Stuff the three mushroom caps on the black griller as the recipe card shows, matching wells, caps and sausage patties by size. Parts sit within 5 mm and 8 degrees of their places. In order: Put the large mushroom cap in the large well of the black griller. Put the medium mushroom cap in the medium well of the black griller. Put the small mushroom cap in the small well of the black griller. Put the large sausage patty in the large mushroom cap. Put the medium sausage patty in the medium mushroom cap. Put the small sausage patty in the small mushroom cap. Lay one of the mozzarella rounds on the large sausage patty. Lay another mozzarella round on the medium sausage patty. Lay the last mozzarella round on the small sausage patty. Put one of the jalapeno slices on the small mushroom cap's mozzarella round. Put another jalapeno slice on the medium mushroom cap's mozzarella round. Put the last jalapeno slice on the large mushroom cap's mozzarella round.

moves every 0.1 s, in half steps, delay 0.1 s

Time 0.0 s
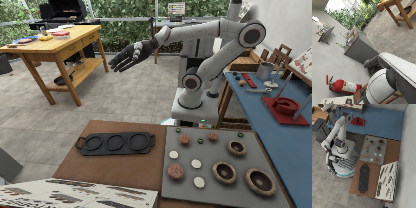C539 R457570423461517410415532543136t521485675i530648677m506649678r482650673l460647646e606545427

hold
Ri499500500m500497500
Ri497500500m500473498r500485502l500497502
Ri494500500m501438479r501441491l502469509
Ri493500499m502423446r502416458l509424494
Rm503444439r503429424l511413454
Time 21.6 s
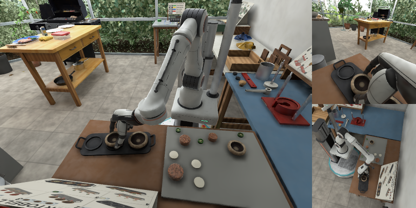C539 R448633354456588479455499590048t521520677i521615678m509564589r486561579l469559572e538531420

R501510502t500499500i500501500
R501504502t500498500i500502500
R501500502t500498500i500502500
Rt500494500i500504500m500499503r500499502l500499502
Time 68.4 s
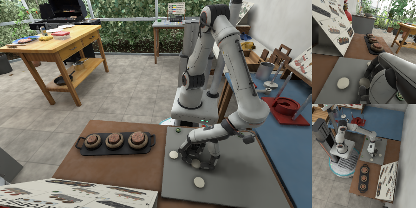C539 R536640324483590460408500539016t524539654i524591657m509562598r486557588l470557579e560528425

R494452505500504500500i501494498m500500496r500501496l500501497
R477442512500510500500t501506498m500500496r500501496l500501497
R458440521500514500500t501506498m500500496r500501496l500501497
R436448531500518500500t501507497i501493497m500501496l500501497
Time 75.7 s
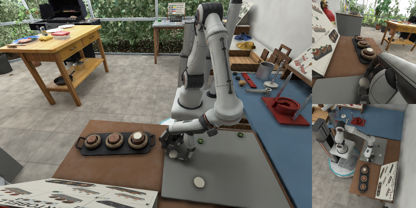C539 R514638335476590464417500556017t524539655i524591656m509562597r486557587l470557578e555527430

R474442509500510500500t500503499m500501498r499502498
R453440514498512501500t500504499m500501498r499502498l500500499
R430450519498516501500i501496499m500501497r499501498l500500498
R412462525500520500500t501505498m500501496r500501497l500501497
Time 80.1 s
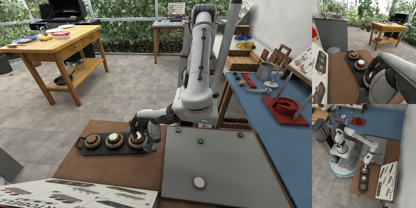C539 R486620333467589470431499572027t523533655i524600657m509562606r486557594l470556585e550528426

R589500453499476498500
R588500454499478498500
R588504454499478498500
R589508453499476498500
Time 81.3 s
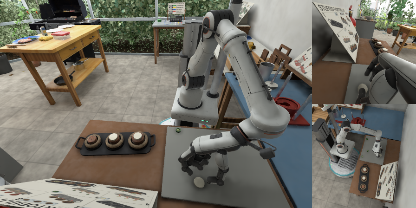C539 R535634306481589459408498540027t523533655i524600657m509562606r486557594l470556585e561532413

R500512503
hold
hold
hold
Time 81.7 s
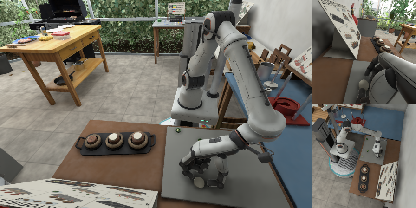C539 R535637306482589458408499538027t523533655i524600657m509562606r486557594l470556585e561532413

hold
R497498502
hold
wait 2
R497510502500500497500
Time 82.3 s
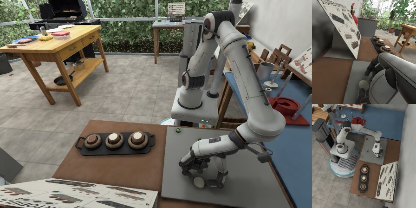C539 R535637306482589458408499538027t523533655i524600657m509562606r486557594l470556585e561532413

R497520502t501505500i500497500
R497520502t501507500i500495500
R500514503i500495500
R500506503i501495500
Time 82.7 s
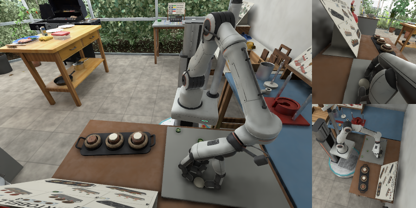C539 R535641306483589459408500538019t524539655i524596657m509562606r486557594l470556585e561533412

Ri501495500
Rt500497500i500499500
Rt500499499i500498499m500500499r500500499l501500499
Rt500503498i500497498m500499495r500500496l501500496
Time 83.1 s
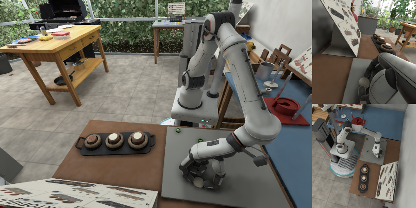C539 R535641306483589459408500538019t524538655i524593657m509562605r486557594l470556585e561533412

Rt501506498i501494498
R498496501m500500495r500500496l501501496
R498490501m500500495r500500496l501501496
R500480503i501495499r500500496
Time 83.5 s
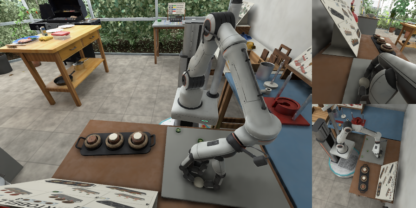C539 R535640306483589459408500538016t524539654i525591656m509562599r486557588l470557579e561533412

R500466503t501506499m500500496r500501496l500501497
R495452504500504500500m500500496r500501496l500501497
R480438510500508500500
R463434517500510500500t500507498i500494498m500500496r500501496l500501497
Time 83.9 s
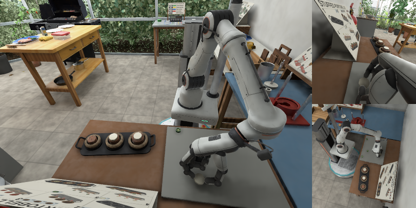C539 R533630307482589459409500541016t524539655i525591657m509562594r486557584l470558575e560531416

R442442525500512500500m500501496l500501497
R422454532498516501500i501493498r499502498
R411470537498518501500m500502498r499502499l500501499
R406484541500518500500
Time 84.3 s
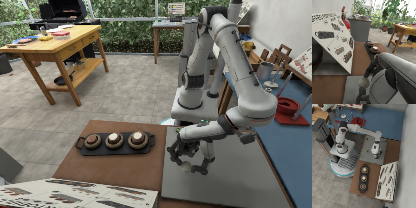C539 R517620314478589460414501550016t524539655i525591657m509563590r486559581l469559573e556529422

R405494542501520502500r500502499
R403498541501522502500
R405500539501522502500
R405500542500522503500
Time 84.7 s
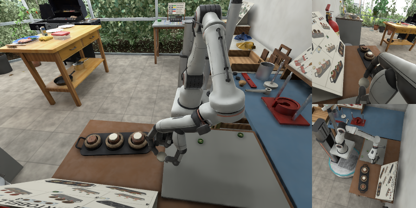C539 R496620322473590465422501563016t524539655i525591657m509564589r486561580l469560573e552528424

R405498542500522503500
R406498541501522502500
R405500539501522502500
R405500539500522503500
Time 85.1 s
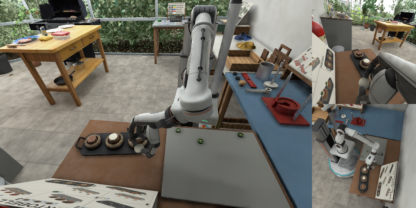C539 R475619331468590469433501574016t524539655i525591657m509564589r486561580l469560573e547529423

R405500539500522503500
R403500541501522502500
R405502539501522502500i501495498r499501499
R403502541500520503500i501494497
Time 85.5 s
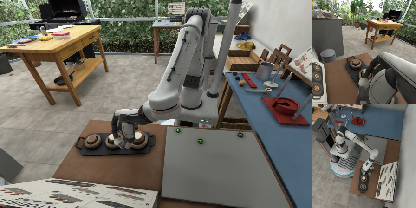C539 R453620340463590475446501584016t524539655i525591657m509564589r486561580l469560573e540531419

R406504541500518503500t501507497
R408508540501518502500
R411514537501516502500i501494498
R417520536500514503500
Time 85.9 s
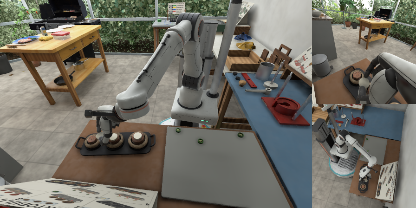C539 R432622348461590480457501590017t524539655i525591656m509564589r485561579l469560573e531535415

R434526528500512503500
R454530521500508503500
R474528512501504504500
R492522506
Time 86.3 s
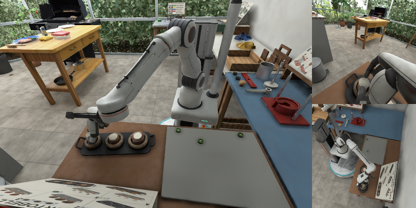C539 R421628353459589483463501593016t524539655i525591657m509564589r485561579l469560573e524539412

R501512502501502502500
Rt501505498i500496499
Rt501504498i500497499m500500501r500499501l501499501
Rm500499503r500499503l501499502
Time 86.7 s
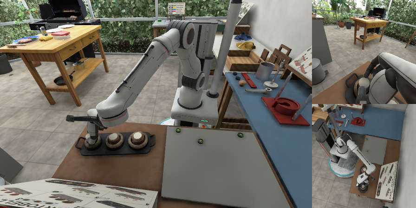C539 R421630353458589484464500593017t524539655i524591657m509564589r485561580l469559573e524539411

R501500502m500499504r500499503l501498503
Rm500499504r500499503
hold
R503498500
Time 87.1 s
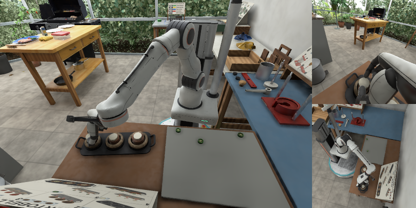C539 R421630353458589484464500593016t524539655i524591657m509563594r486559584l469557576e524539411

hold
hold
hold
R502508503t500502499i500498499
R502514503t500499500i500499500
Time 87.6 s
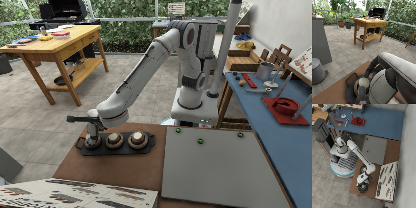C539 R421630353458589484464500593016t524539655i524591657m509563594r486559584l469557576e524539410

R502512503i500501500
R501506502t500498500i500502500
Rt500498500i500503500
Rt500497500i500503500
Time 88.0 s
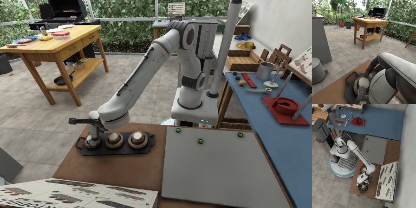C539 R421633353458589484464500593019t524538655i524592657m509563594r486559584l469557576e523540410

Rt499496500i499503500
Rt499499500i499503500m500499504r500499503l500499502
Rt500501500m500499507r500501505l501497504
Ri500501499m500500508r500500505l501497504
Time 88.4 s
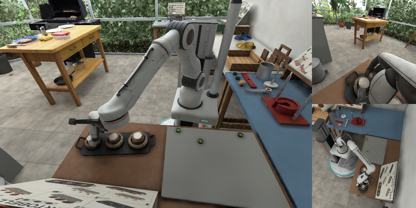C539 R421633353458589484464500593023t524535655i524596657m509562596r486558585l469557577e523540410

Rm500500506r500501504l501498504
R502496503m500500504r500500503
Rr500500503l501500502
Rm500500502l501501502
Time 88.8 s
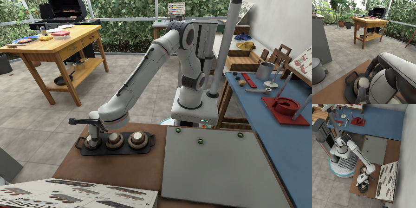C539 R421633354458589484464500593022t524536655i524597656m509562604r486559590l470554582e524540410

Rr500499502
Rl500501502
R501494502r500499501
R501486502r500499501
R504474502
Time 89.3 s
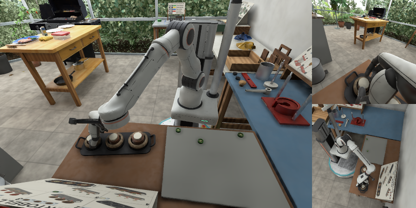C539 R421632354458589484464500593022t524536655i524597656m509562606r486558593l470555584e524539411

R510460503500498500500
R526454506500494500500
R551456510500494500500
R577464514500492500500
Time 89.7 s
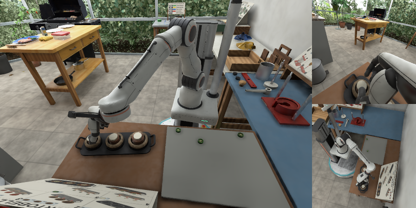C539 R425624354458589482462500592022t524536655i524597656m509562606r486557594l470555585e529535416

R595474515500490500500
R602486518502488499500
R605494518500486497500
R603498519500486497500
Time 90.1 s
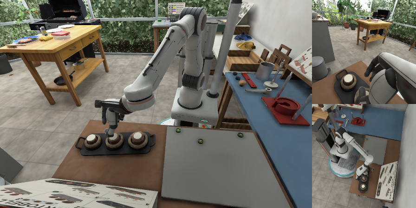C539 R446619357460589479454500589022t524536655i524597656m509562606r486557594l470555585e542528429

R603498519500486497500
R603500516502486496500
R605500518502486496500
R603500516500486497500
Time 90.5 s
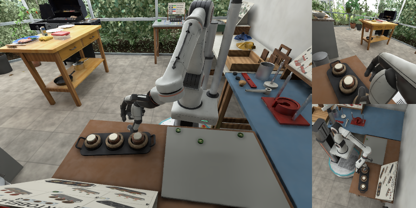C539 R469619361463589475444500583022t524536655i524597656m509562606r486557594l470555585e552525443

R602500518500484497500
R603502516502484496500
R603504516502486496500
R603510516500486497500
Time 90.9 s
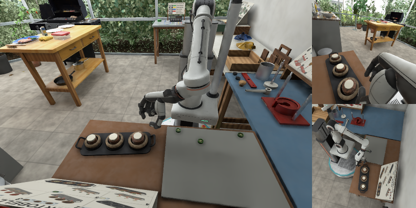C539 R492619365466589471435500576022t524536655i524597656m509562606r486557594l470555585e555525456

R601518516500486497500
R594528513502486496500
R585538512502488496500
R570548511501490494500
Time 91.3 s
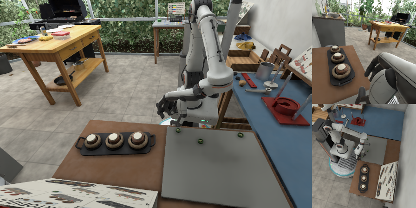C539 R514624368469589468428499569022t524536655i524597656m509562606r486557594l470555585e553525461

R545552507501492494500
R524546505
R510534503
R501520502500498497500
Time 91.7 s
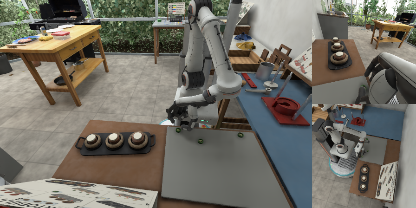C539 R523634369471590467425500566022t524536655i524597656m509562606r486557594l470555585e552525457

R500508500
hold
hold
hold
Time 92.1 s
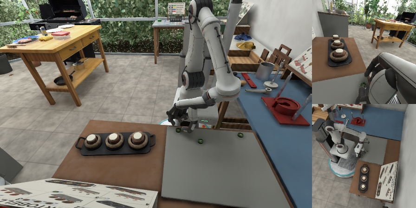C539 R523636369472590467424500565022t524536655i524597656m509562606r486557594l470555585e553525457

hold
hold
R497502500
R496502498
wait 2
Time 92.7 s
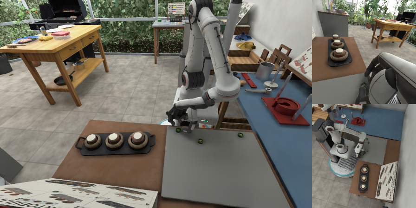C539 R523637369472590467424500565022t524536655i524597656m509562606r486557594l470555585e553525457

hold
R501512502t500505500i500495500
R503522500
R500522500
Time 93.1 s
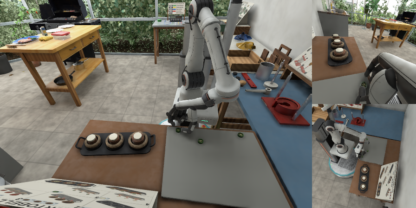C539 R523639369472590467424500566016t524540655i524593656m509562606r486557594l470555585e553525455

R498514501t500502500i500495500
R498508501
Rt500501500i500495500
Rt500503500i500495500
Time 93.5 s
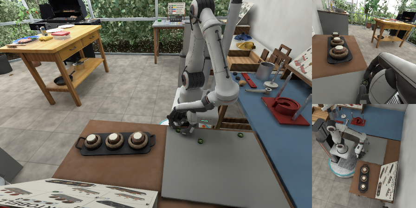C539 R523641369472590467424500566012t524542655i525589656m509562606r486557594l470555585e553525453

Rt500503500i500495500
Rt500504500i501495500
Rt500499500i500499500
R500498500t500501499i500498499m500500498r500500499l500500499
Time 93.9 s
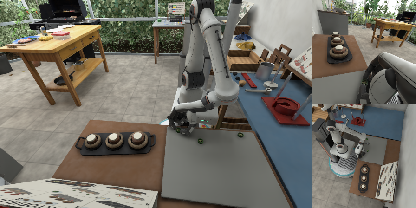C539 R523641369472590467424500565008t524544655i525585657m509562606r486557594l470555585e553525453

R500496500t501504498i501496498m500499495r500500496l501500496
R498490501t501505498i501496498l501501496
R498484501t501506498i501495498m500500495r500500496l502501496
R498470501m500500495r500500496l501501496
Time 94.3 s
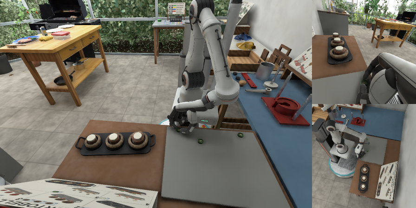C539 R523639369472590467424500565007t525544654i526584656m509561600r486557589l470556580e553525455

R494454499500502500500t500503499i500497499r500500496
R483438497500506500500m500500496r500501496l500501497
R466432495500508500500t500504499m500501497r500501497l500501498
R440438489501510502500t501505498i501496498m500501497r499501497l500501498
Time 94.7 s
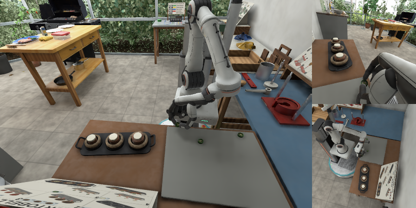C539 R519626369472590468426501568007t524544655i525584657m509561595r486558585l470557576e552525462

R416448487501512502500i501495498m500501497r499501497l500501497
R402466485501514502500t501506498m500501497r499501497
R395480485500516503500i501494498m500501497r500501497l500501498
R392492484500516503500m500501497r500502498
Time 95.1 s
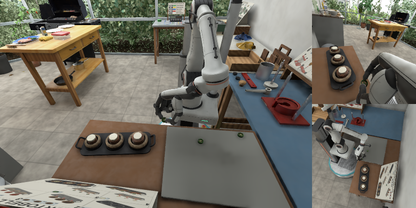C539 R499618365469591471433501575007t525545655i526584657m509563591r486559581l469558573e555525458

R393498486500516503500t500507497i501493497r500502498l500501499
R392500484501516504500m500501499
R394500483499516506500
R391500483498516504500
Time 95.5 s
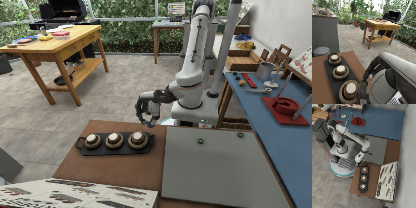C539 R476618362466591475442501582008t524545655i525583657m509564589r486561580l469559572e552525444

R392500484500516503500
R392502484500514503500
R392504484500514503500
R395504485500514503500
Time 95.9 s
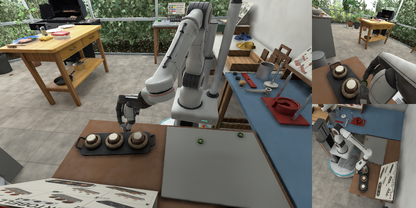C539 R452618358464591479452501588008t524545655i525583657m509564589r486561580l469559572e543527429

R394506483501514504500
R398512485499512506500
R403518486498510504500
R423524489500508503500
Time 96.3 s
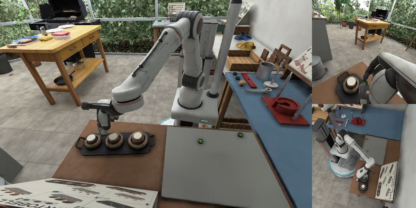C539 R430621355461591483461500592008t524545655i525583657m509564589r486561580l469559572e530534417

R440528492500506503500
R465528496
R486524501497502502500
R498514501
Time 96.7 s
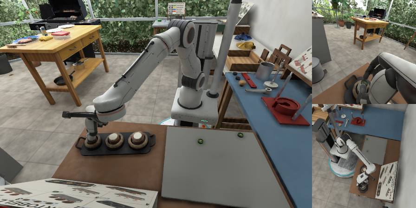C539 R421627354460590484464500593008t524545655i525583657m509564589r486561580l469559572e524539411

Rt501507498i501495498
Rt501505498i501496498
R500498500t501504499i501497499m500499502r500500502l501499502
R500500500t500503499i500497499
